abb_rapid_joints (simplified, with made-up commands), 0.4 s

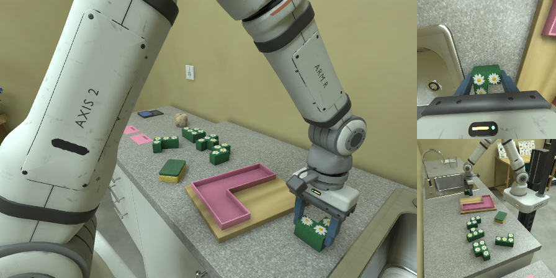R joints 28 23 116 0 40 -16, 467 -216 35, 0 0 -100, 21 98 0, 61. Torso joints 504. Camera 55 -289 401, 68 61 -40, 67 -75 -1
MoveAbsJ [28.0,23.3,116.4,-0.1,40.3,-16.0], v10, fine, tool0;
g_MoveTo 60.7;
Set_torso [503.5];

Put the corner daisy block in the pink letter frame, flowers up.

MoveAbsJ [26.3,14.8,116.4,-0.1,48.6,-13.8], v200, fine, tool0;
g_MoveTo 56.9;
